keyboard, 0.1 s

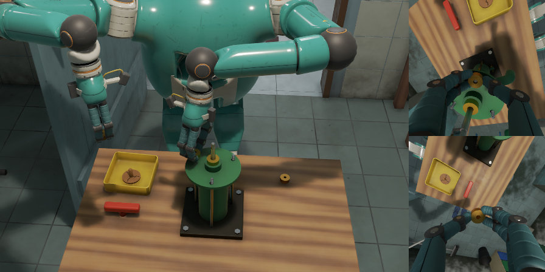R -234 748 838, 7 99 -14, 40 -15 -90, 15, tips 0 -16 144, 12 15 146, -12 16 146. L -27 849 879, -8 99 -14, 50 16 85, 16, tips 0 17 144, 12 -15 146, -12 -17 146. Base. Camera 1049, 0 67 74, 100 1 0

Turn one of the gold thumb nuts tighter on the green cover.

R> x15 L> d1 e12 x15
